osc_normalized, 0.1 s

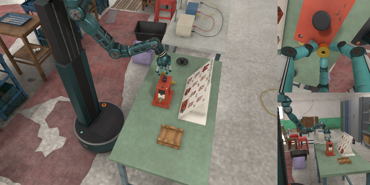R 569 190 209, 0 0 -100, -100 -8 0, 29, tips 0 -23 153, 20 12 153, -20 12 153. Base. Camera 958 -838 1233, -33 57 -75, 88 48 -2

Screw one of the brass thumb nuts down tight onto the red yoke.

[0.000, -0.002, -0.003, -0.002, 0.001, -0.124, 0.84, 0.000, 0.006, -0.002, -0.005, -0.006, -0.004, 0.009, -0.004, -0.004, 0.000, 0.000, 0.000]
